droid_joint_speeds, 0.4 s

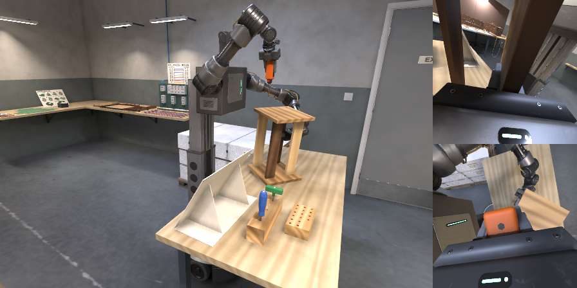R joints 134 10 -75 112 -62 36 129, 321 73 631, 1 44 -90, 100 -3 0, 42. L joints 68 33 -109 87 -20 69 -137, 372 78 245, -64 -77 0, -76 64 12, 17. Torso joints 879. Base. Camera 744 -1358 636, -46 84 -30, 88 48 1

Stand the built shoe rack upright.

[0.00, -0.01, -0.01, -0.01, 0.00, 0.00, -0.01, 0.71, 0.05, -0.27, 0.29, -0.36, -0.22, 0.15, 0.68, 1.00, -0.001, 0.000, 0.000, 0.000]
